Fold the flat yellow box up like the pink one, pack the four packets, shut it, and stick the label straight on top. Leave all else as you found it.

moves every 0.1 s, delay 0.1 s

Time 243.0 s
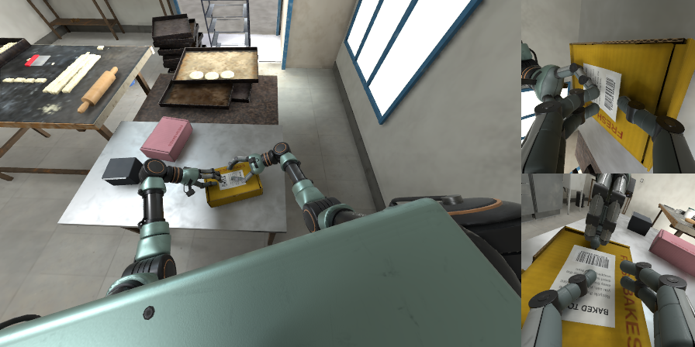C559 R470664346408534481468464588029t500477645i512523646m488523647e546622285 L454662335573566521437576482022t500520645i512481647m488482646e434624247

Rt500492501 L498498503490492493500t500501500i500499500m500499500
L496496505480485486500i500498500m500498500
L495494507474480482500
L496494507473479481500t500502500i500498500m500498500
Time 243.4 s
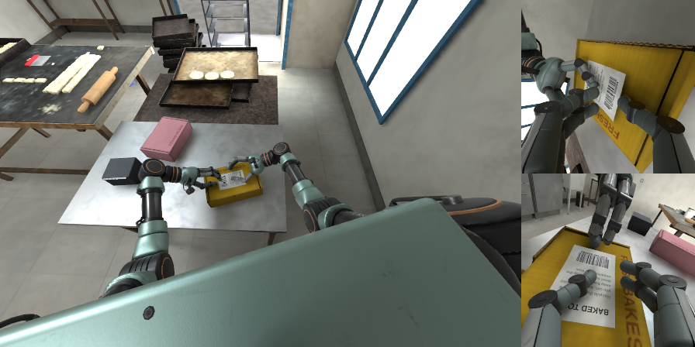C559 R470664346408534481468464588029t500477645i512523646m488523647e546622285 L454661336577561520447577465023t500521645i512480647m488481646e432623249

Rt500492502 L496493507472477479500
L495494506472477479500t500502500i500498500m500498500
L496494505471478479500
L497495506472479480500
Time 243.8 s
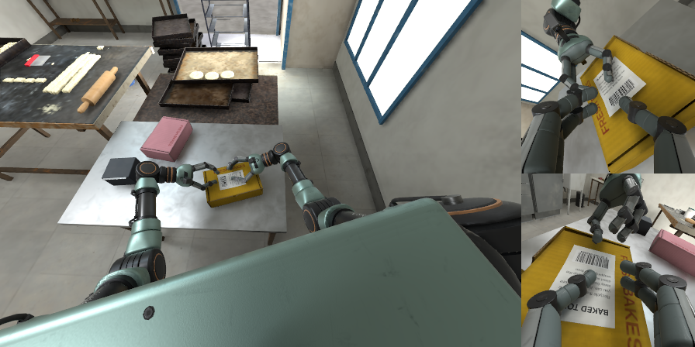C560 R470664346408534481468464588029t500476645i512523646m488523647e546622285 L452658339585546524485565426027t500523645i512479647m488479646e427622250

L503496506478483484500
L510500506485489490500
Rt500492503 L514506506493494495500
L514512505
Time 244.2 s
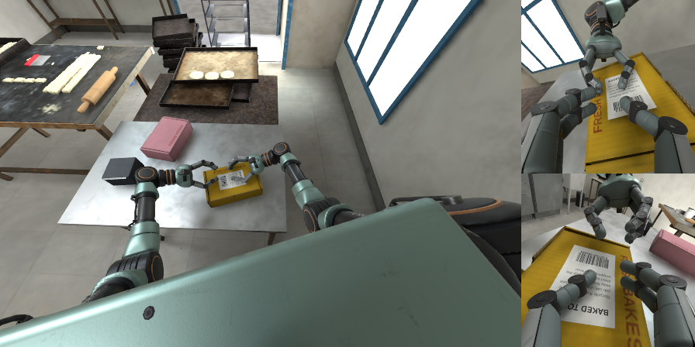C559 R471664346408534481468464588029t500476645i512523646m488523647e546622285 L453656341588536532517538409029t500523645i512478647m488478647e427622249

L511516503
L507517502
Rt500492502 L502515501
L500511500
